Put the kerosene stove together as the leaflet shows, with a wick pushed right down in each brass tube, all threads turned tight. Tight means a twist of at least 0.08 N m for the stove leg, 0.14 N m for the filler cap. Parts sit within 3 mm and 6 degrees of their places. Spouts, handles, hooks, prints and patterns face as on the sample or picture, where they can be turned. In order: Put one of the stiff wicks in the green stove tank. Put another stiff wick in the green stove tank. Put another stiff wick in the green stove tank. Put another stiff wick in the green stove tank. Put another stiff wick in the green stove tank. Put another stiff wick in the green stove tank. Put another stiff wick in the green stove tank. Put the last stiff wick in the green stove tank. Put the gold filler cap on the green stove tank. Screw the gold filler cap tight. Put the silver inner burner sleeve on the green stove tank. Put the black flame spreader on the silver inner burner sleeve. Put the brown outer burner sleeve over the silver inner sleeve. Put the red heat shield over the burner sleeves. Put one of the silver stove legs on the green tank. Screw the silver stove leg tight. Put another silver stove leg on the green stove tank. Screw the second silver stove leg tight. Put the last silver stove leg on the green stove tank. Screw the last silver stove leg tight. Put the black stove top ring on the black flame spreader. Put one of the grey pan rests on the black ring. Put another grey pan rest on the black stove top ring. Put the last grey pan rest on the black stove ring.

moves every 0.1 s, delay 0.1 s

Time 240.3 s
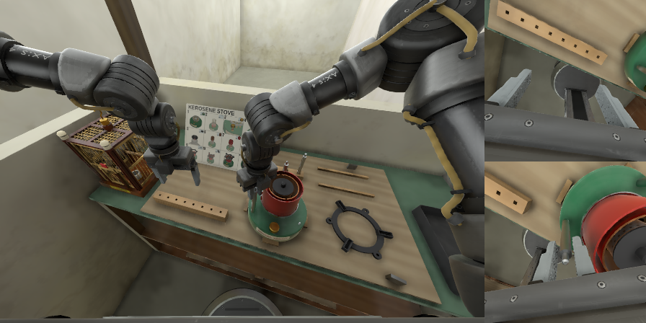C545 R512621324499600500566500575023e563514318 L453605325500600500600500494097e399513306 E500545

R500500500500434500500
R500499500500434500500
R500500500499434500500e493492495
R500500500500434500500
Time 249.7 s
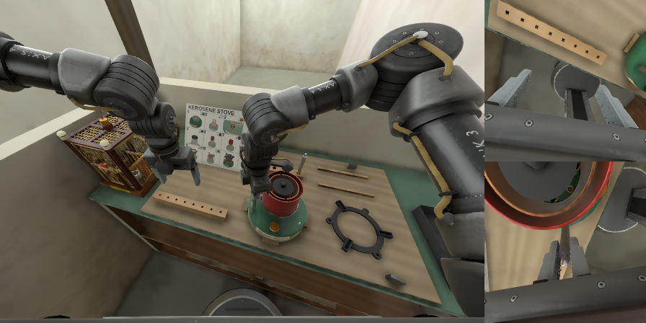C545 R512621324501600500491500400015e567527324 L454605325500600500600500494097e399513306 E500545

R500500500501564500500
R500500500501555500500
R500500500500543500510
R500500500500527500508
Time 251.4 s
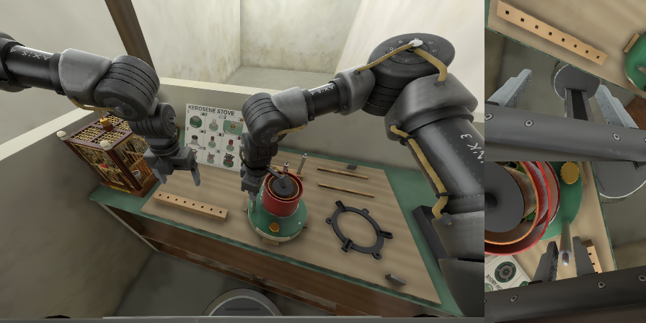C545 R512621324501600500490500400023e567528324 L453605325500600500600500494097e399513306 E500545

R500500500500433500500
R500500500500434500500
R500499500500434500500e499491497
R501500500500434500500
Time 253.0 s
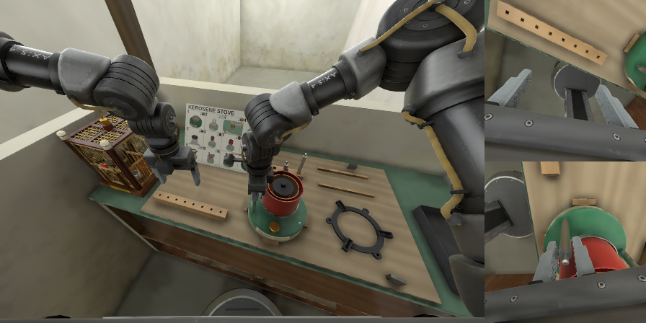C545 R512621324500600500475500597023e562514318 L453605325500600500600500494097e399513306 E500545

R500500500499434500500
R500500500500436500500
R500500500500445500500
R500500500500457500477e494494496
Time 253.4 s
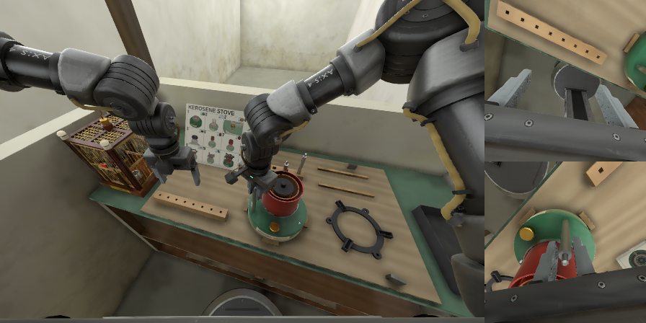C545 R512621324500600499414500550023e559511316 L453605325500600500600500494097e399513306 E500545

R500499500500473500500
R500500500500489500500
R500500499500509500500
R500500499500527500500
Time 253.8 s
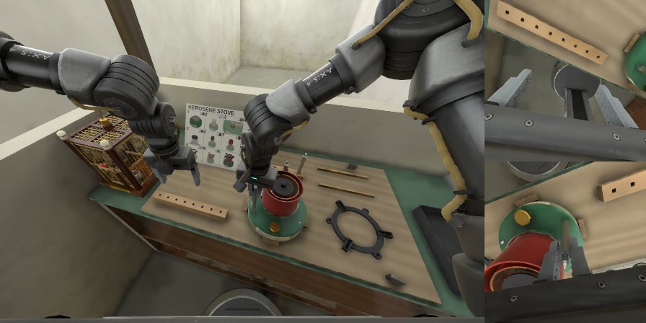C545 R512621324500600499408500539015e559510315 L454605325500600500600500494097e399513306 E500545

R500500499500546500500e505504503
R500500499500558500500
R500500499500564500500
R500500500500566500500
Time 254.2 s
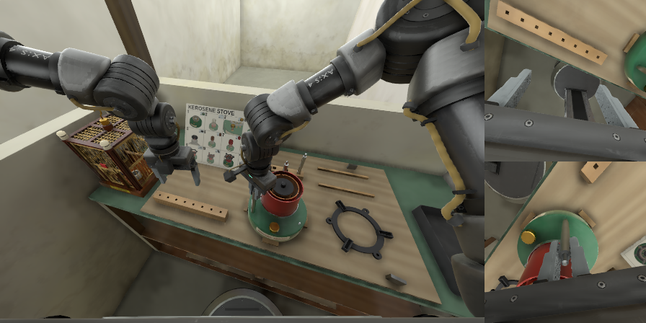C546 R512621324500600500464500593015e561513317 L454605325500600500600500494097e399513306 E500545

R500500500500566501500e508509505
R500500499500566501500
R500500499500566500500
R500500500499566500500
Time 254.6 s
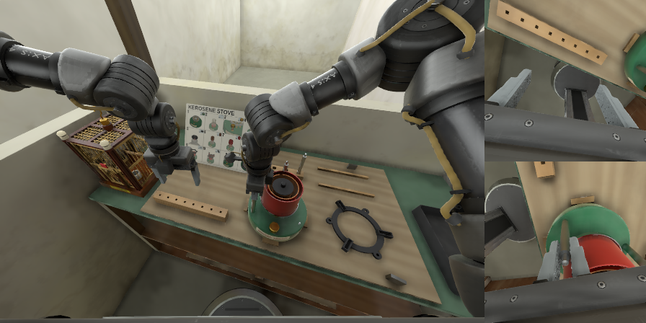C546 R512621324500600500548500588015e563516319 L454605325500600500600500494097e399513306 E500545

R500500500500567501500e506508504
R500500499500567501500
R500500500500567501500
R500500500500565501500
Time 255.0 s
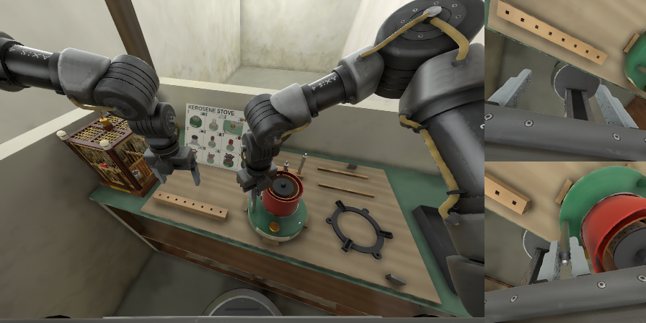C545 R512621324500600501596500530015e565520321 L454605325500600500600500494097e399513306 E500545

R500500500500565500500e503507503
R500500500500566500500
R500500500500567500500
R500500500500567500500e503508504
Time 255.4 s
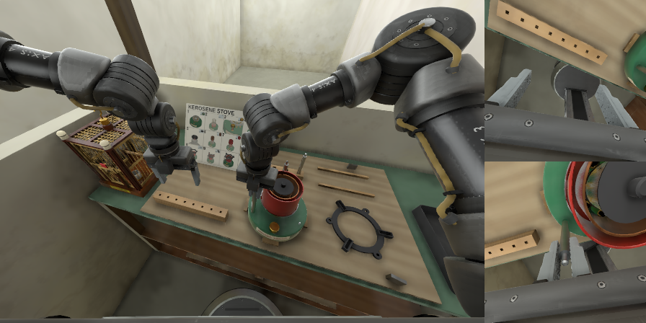C545 R512621324500600501584500446015e566523322 L454605325500600500600500494097e399513306 E500545

R500500500500566501500
R500500500500567500500
R500500500500566500500
R500500500501567500500e501507502
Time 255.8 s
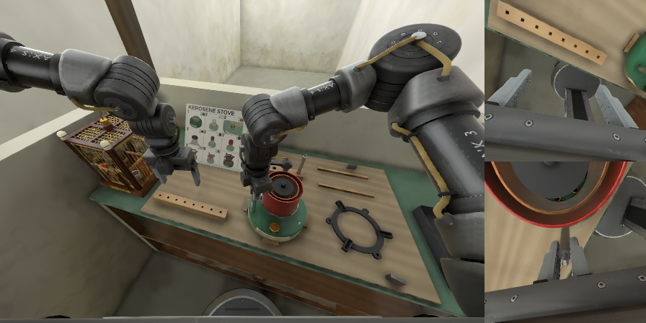C545 R512621324501600500502500400015e567527324 L454605325500600500600500494097e399513306 E500545

R500500500501566500500
R500500500501565500500
R500500500500556500500
R500500500500543500510
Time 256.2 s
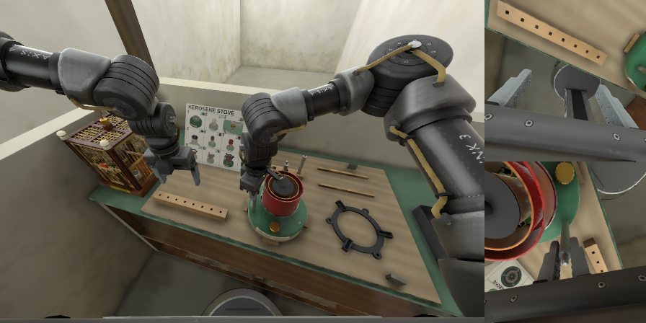C545 R512621324501600499430500428015e568530325 L453605325500600500600500494097e399513306 E500545

R500500500500526500508
R500500500501513500500
hold
R500499500500501500500
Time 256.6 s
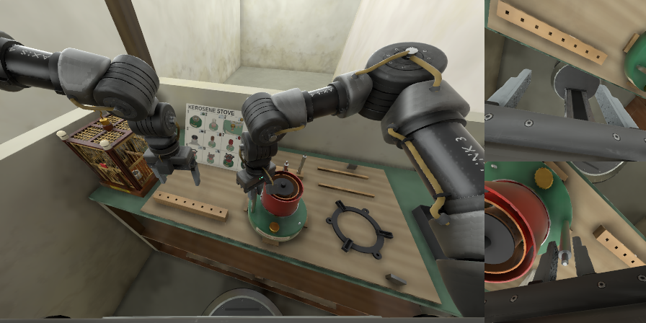C545 R512621324501600500419501442023e568531325 L453605325500600500600500494097e399513306 E500545

hold
hold
hold
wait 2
R500500500500487500500e499496499
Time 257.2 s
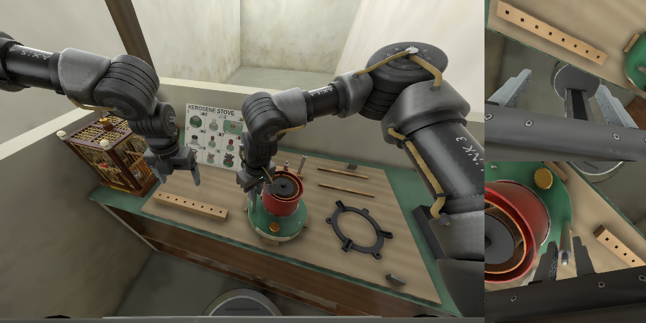C545 R511621324501600500419500441023e568531325 L453605325500600500600500494097e399513306 E500545

R500500500500472500500
R500500499500453500500
R500500499500442500500e497490497
R500500499500436500500
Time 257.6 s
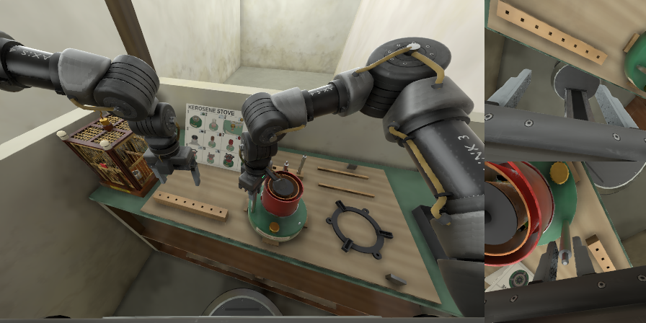C545 R511621324501600500459500409023e567529324 L453605325500600500600500494097e399513306 E500545

R500500499500434500500
R500500499500434500500e498491497
R501500500500434500500
R500500500500434500500
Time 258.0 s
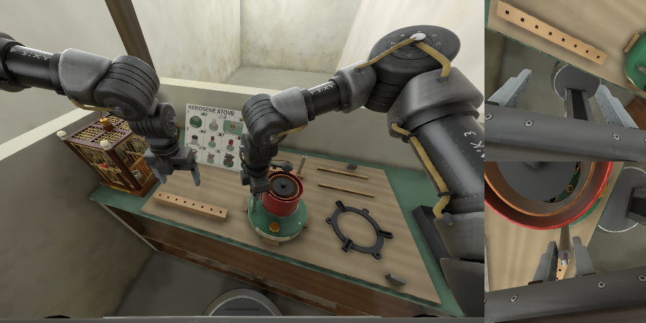C545 R512621324501600501544500410023e567525323 L453605325500600500600500494097e399513306 E500545

R500500500500434500500e498491496
R500500500500435500500
R501499500500434500500
R500499499500434500500e498490496
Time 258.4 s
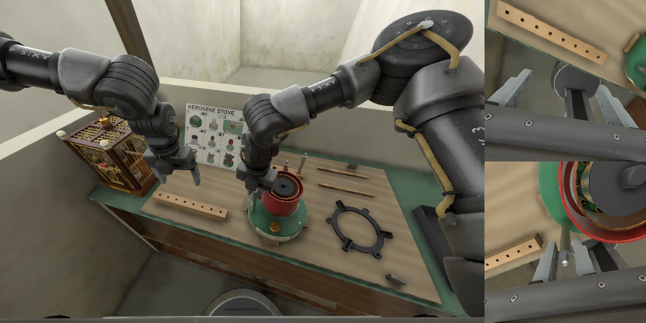C545 R512621324500600501597500475023e566522322 L454605325500600500600500494097e399513306 E500545

R500500499500433501500
R500500500500433500500
R501500500500434500500e497491496
R500500500500434500500
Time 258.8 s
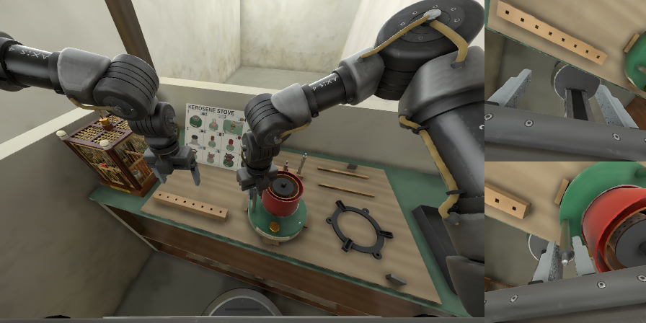C545 R512621324499600500581500558023e565519320 L453605325500600500600500494097e399513306 E500545

R500500500500434500500
R500500500500434500500e494489495
R500500500500434500500
R501499500500434500500
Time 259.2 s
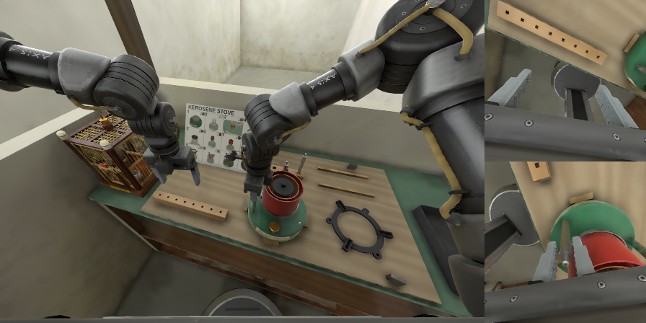C545 R512621324500600500507500600023e562515318 L453605325500600500600500494097e399513306 E500545

R500500500500434500500
R500499500500434500500e493490494
R500500500500436500500
R500500500500445500500
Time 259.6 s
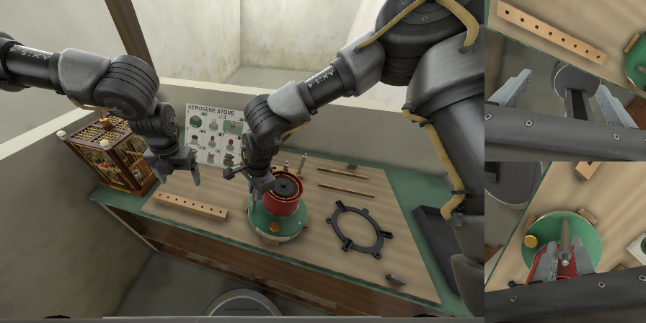C545 R512621324500600499422500563023e560511316 L453605325500600500600500494097e399513306 E500545

R500500500500457500477
R500500500500474500500
R500500500499489500500
R500500500499509500500e500499500
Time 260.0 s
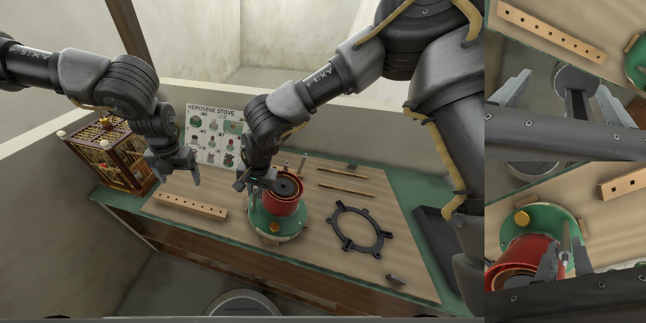C545 R512621324500600499407501536015e559510316 L453605325500600500600500494097e399513306 E500545

R500500500500527500500
R500500500500546500500
R501500500500558500500
R501500500500565500500
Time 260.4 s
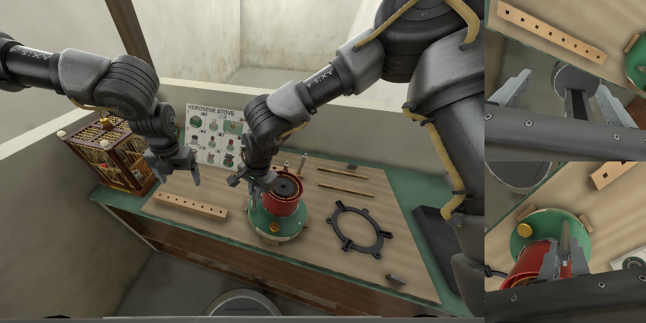C545 R512621324500600499436500577015e561512317 L454605325500600500600500494097e399513306 E500545

R501500500500566500500e507508504
R500500500500567500500
R500500499500567500500
R500500499500566500500
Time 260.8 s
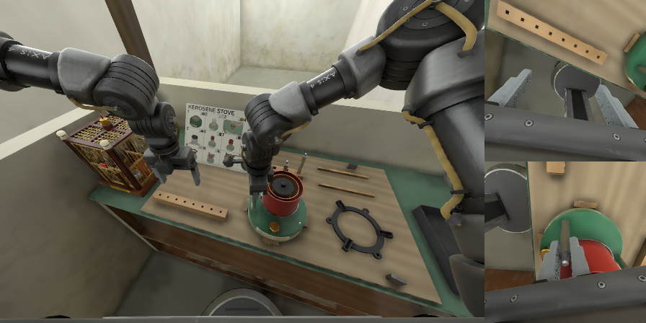C545 R512621324500600500518500598015e563515319 L454605325500600500600500494097e399513306 E500545

R501500499500566501500e506508504
R500500499500566501500
R500500499500566500500
R500500499500566500500
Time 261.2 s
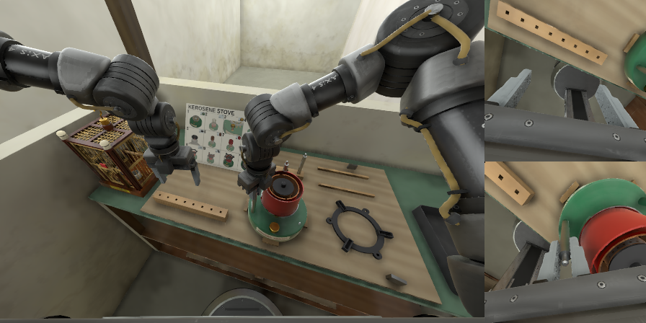C545 R512621324500600501587500549015e565519320 L454605325500600500600500494097e399513306 E500545

R500500499500566501500e503509504
R500500499500566501500
R500500499500567500500
R500500500500566500500e503508503
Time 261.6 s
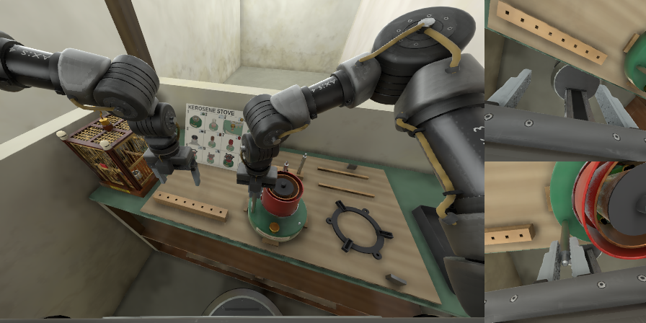C546 R512622324500600501593500464015e566523322 L454605325500600500600500494097e399513306 E500545

R500500500500566501500
R500500500500567501500
R499500500500567500500e501507503
R500500500500567500500
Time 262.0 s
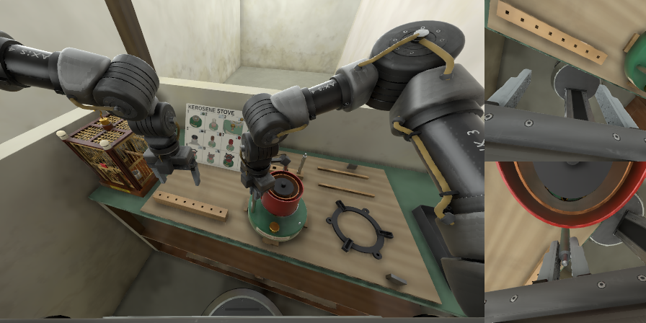C545 R512621324501600500532500405015e567526323 L453605325500600500600500494097e399513306 E500545

R500500500500566500500
R500500500500566500500
R500500500500565500500e503509503
R500500500501557500500
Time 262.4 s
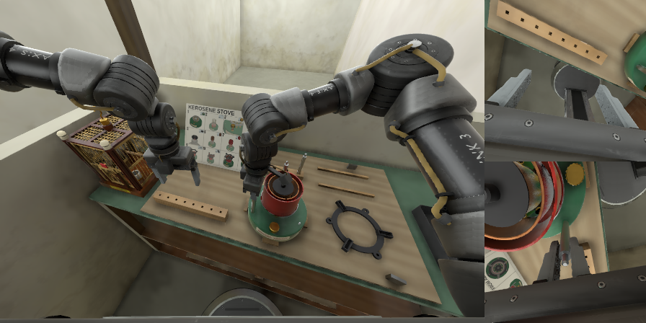C545 R512622324501600500449500414016e568530324 L453605325500600500600500494097e399513306 E500545

R500500500501544500500
R500500500501525500500
R499500501500511500500
hold
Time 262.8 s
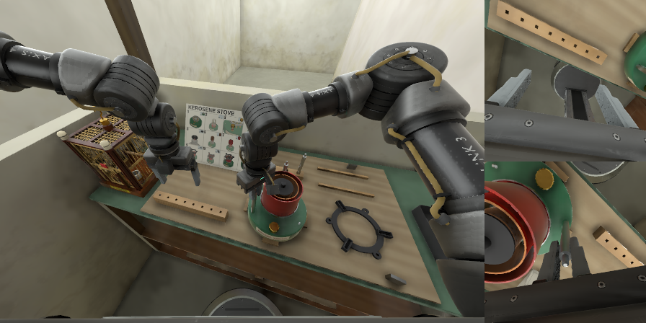C545 R512622324501600499419500441015e568531325 L453605325500600500600500494097e399513306 E500545

hold
R500500501501500500510
R499500501501500500508
hold
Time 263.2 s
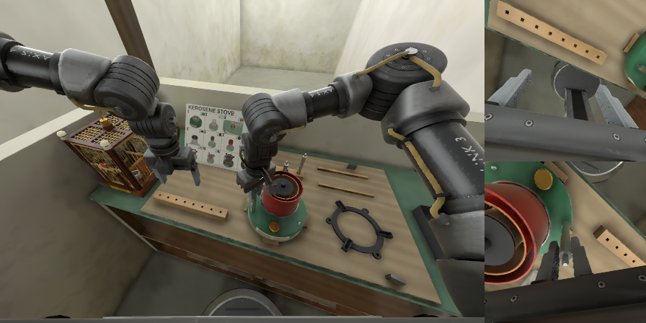C545 R511622324501600500419501442025e568531325 L453605325500600500600500494097e399513306 E500545

hold
hold
hold
R501500500500498500500
R500500500500490500500
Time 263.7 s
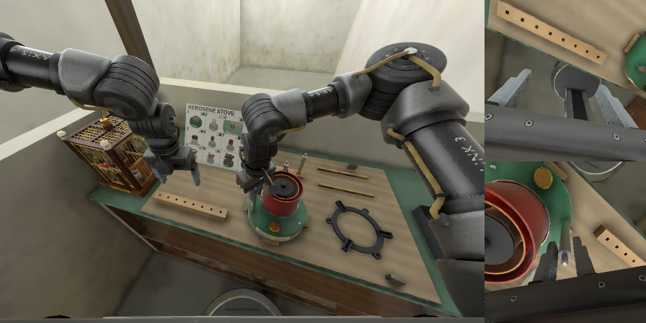C545 R511622324501600500419501441023e568531325 L453605325500600500600500494097e399513306 E500545

R500500500500479500500
R500500499500466500500e498493498
R500499499500457500500
R500499499500451500500
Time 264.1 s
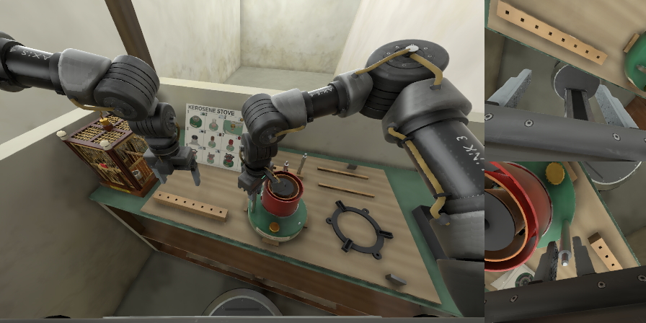C545 R511622324501600500454501411023e568529324 L453605325500600500600500494097e399513306 E500545

R500500499500451500500
R500500500500459500500e497492497
R500500500500468500477
R500499500500480500500
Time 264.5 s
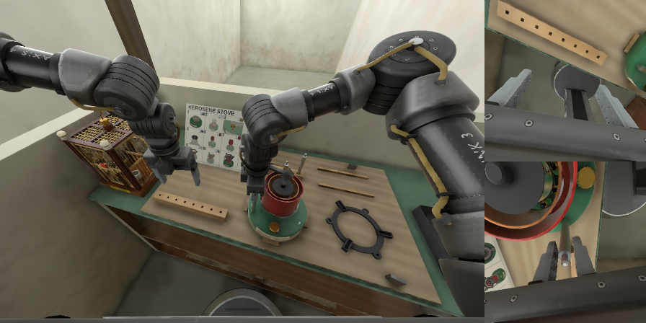C545 R511621324501600501501501400023e567527323 L453605325500600500600500494097e399513306 E500545

hold
R500500500500507500500
R500500500500520500500
R500500500500535500500
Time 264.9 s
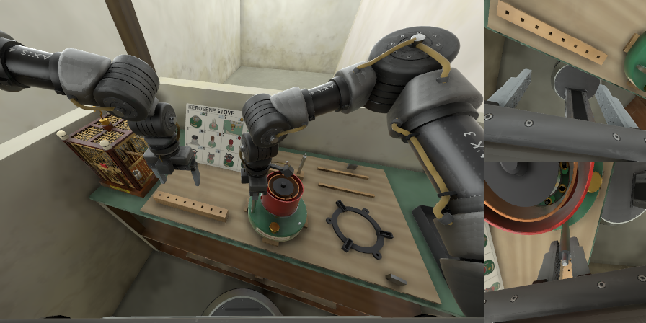C545 R511622324501600500498500400015e567527324 L453605325500600500600500494097e399513306 E500545

R500500500500545500500
R500500500500551500500
R500500500501550500500e500504501
R500500500500543500500
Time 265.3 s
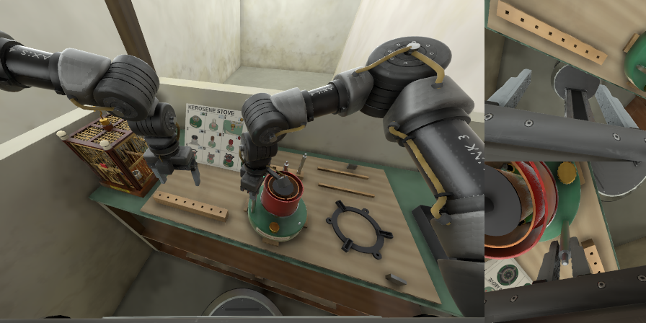C545 R511621324501600500440500420016e568530325 L453605325500600500600500494097e399513306 E500545

R500500500500533500500
R500500500500519500500
hold
hold
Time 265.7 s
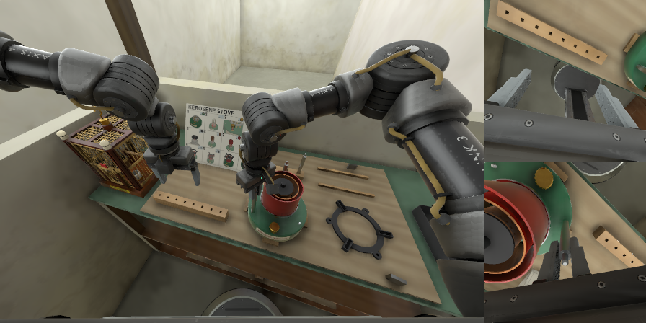C546 R512621324501600499419500441015e568531325 L453605325500600500600500494097e399513306 E500545

hold
R500500500501501500511
hold
hold
hold
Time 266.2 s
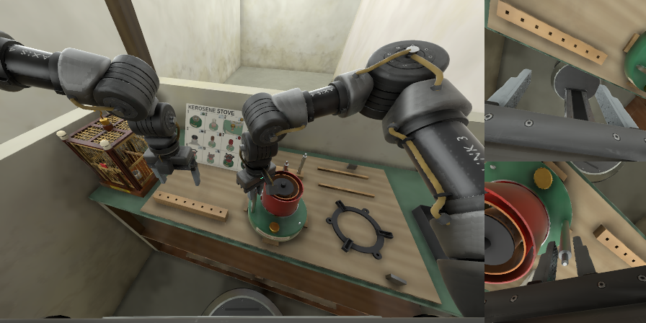C545 R511621324501600500419500442026e568531325 L453605325500600500600500494097e399513306 E500545

R500496500e499494498
R500490500e498484495
R500478500e499473491
R500465499e502468488
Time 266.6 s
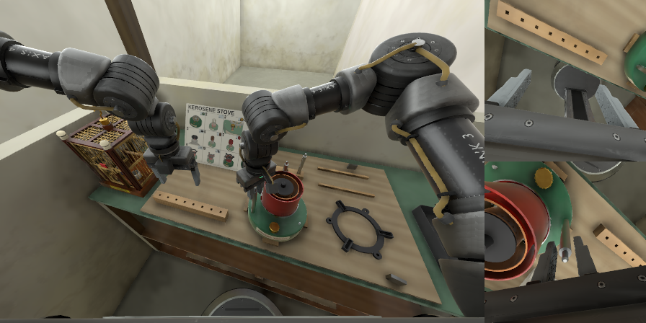C546 R511616324501600500419501442026e568526323 L453605325500600500600500494097e399513306 E500545

R504460502500495500500e507469487
R510464507499486500500e512474488
R518475516499474500504e517481490
R525488523499462500500e520488492
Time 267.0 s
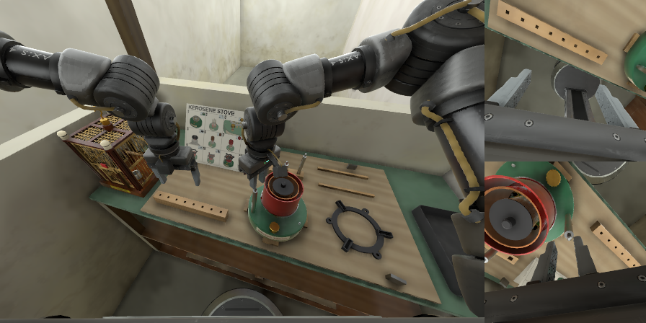C545 R515605327501600500430500429026e572515319 L454605325500600500600500494097e399513306 E500545

R530497529500453500500
R533501530500449500500
R533502531500448500500
R533503530500448500500
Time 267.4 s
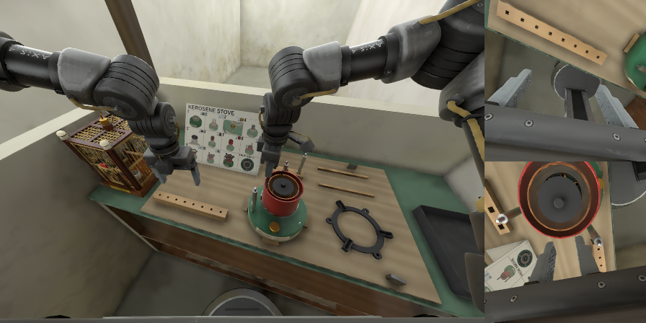C545 R528604340500600499494499400030e581514317 L453605325500600500600500494097e399513306 E500545

R533503530501449500500e515495495
R533502530501449500500e512494494
R532502530501449500500e509494495
R531502528500451500500e507497496
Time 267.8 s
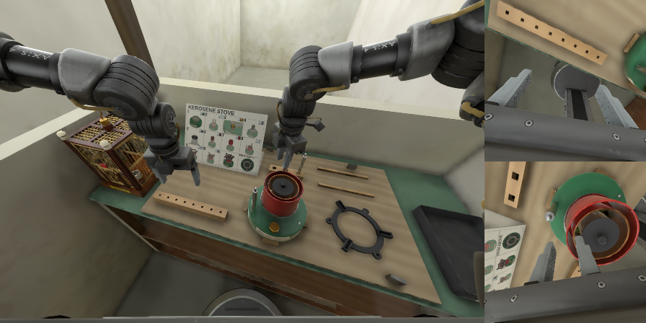C545 R539605350500600500550500414030e586512315 L453605325500600500600500494097e399513306 E500545

R528502526500456500500e507501499
R524502522500462500500e508506501
R522506520501464500500e510513505
R525511523501461500500e511519507
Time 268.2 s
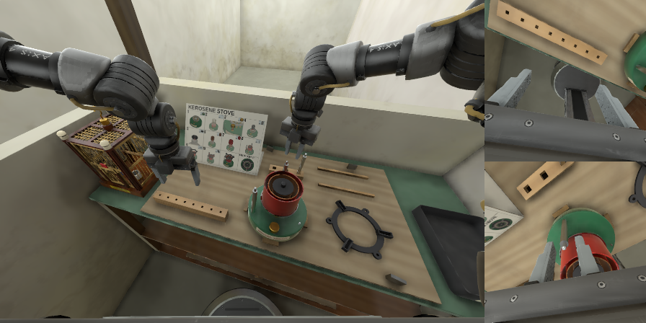C545 R548606359500600500587500451030e589514316 L453605325500600500600500494097e399513306 E500545

R529518526501456500500e510524509
R532522529500451500500e507527510
R532524530500450500500e504528510
R532523529500450500500e502529511
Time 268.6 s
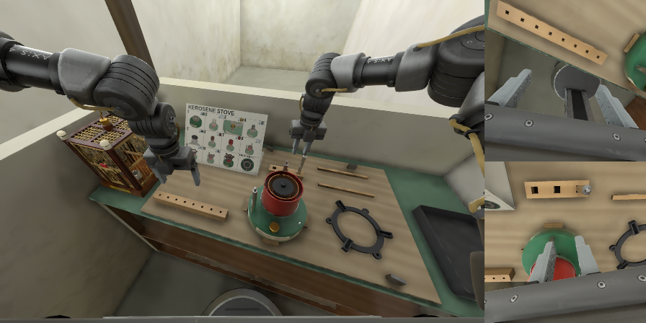C545 R560614370499600500599501510030e591524319 L453605325500600500600500494097e399513306 E500545

R528521526501455500500e500525509
R524518522501461500500e498522508
R517513516501471500500e496516506
R512508511501481500500e497510504
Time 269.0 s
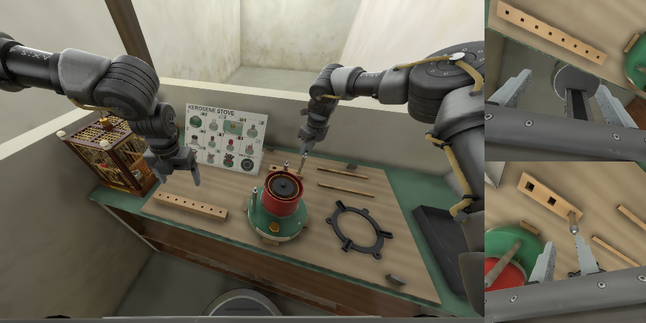C545 R569621379499600500581501558030e590533322 L453605325500600500600500494097e399513306 E500545

R507504506501489500500e498506503
hold
hold
R500500500500500500500
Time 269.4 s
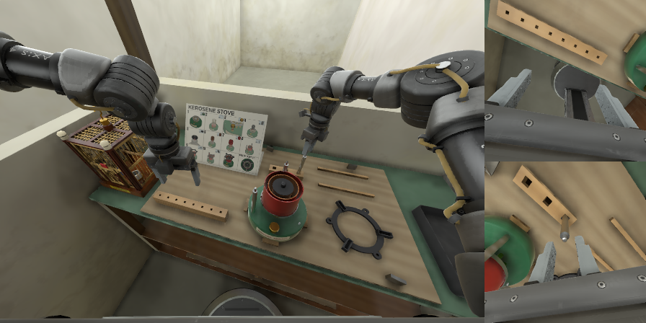C545 R571622380499600500575501566030e590534323 L453605325500600500600500494097e399513306 E500545

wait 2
R499505500500500499500
R498510500
R498517500
R498521501
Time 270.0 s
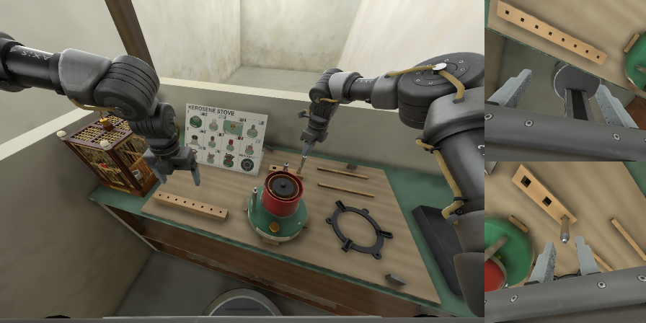C545 R571625380500600500575500566030e589536324 L453605325500600500600500494097e399513306 E500545

R499524501e500520504
R500522501e500521504
R500517500
R500511500500500500470
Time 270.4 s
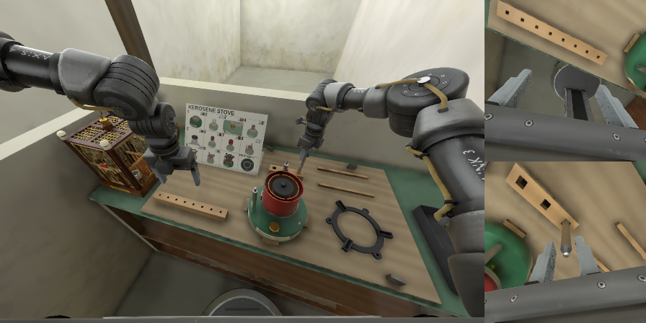C545 R570633381500600500575500566030e589543325 L453605325500600500600500494097e399513306 E500545

R500506500
hold
hold
R500499499
